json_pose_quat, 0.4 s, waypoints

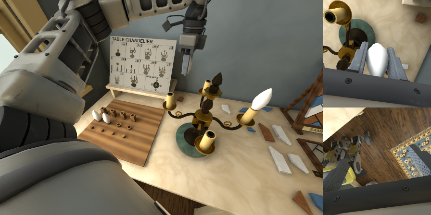R 250 -390 441, 0 0 -100, 0 -100 0, 110. L 492 215 329, 0 1 -100, 98 20 0, 33. Base. Head 36 44. Camera 106 49 510, 58 43 -69, 59 -80 0
{"right": {"position": [0.250, -0.390, 0.441], "rotation": [0.001, 1.000, -0.001, 0.001], "gripper": 0.110}, "left": {"position": [0.492, 0.215, 0.329], "rotation": [0.003, -0.632, -0.775, -0.001], "gripper": 0.033}, "base": [0.000, 0.000, 0.000], "head": [0.637, 0.762]}

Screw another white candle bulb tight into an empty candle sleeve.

{"right": {"rotation": [0.000, 1.000, -0.001, 0.001]}, "left": {"position": [0.553, 0.149, 0.342], "rotation": [0.001, -0.584, -0.812, -0.001], "gripper": 0.028}}
